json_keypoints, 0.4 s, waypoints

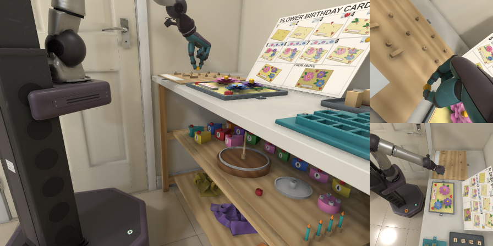R 462 -261 852, 1 0 -100, 93 -37 1, 4, tips 15 33 124, 16 60 126, 7 45 63, -10 42 56, -22 42 51. Base. Camera -352 -697 901, 81 50 -31, 52 -85 0
{"arm": {"points": [461.2, -260.9, 972.4, 450.6, -256.8, 852.3, 473.0, -265.7, 852.5], "thumb": [15.2, 33.5, 124.3], "index": [15.5, 60.2, 125.5], "middle": [6.6, 45.0, 62.7], "ring": [-9.7, 41.9, 56.1], "little": [-21.9, 41.8, 50.9]}, "base": [0.0, 0.0, 0.000]}

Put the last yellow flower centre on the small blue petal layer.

{"arm": {"points": [393.1, -349.6, 976.0, 384.9, -344.9, 855.9, 402.3, -354.9, 856.0], "thumb": [16.1, 42.9, 121.5], "index": [16.6, 51.8, 123.2], "middle": [6.6, 45.0, 62.6], "ring": [-9.9, 42.8, 55.3], "little": [-21.6, 41.8, 50.7]}, "base": [-0.2, 0.2, 0.000]}
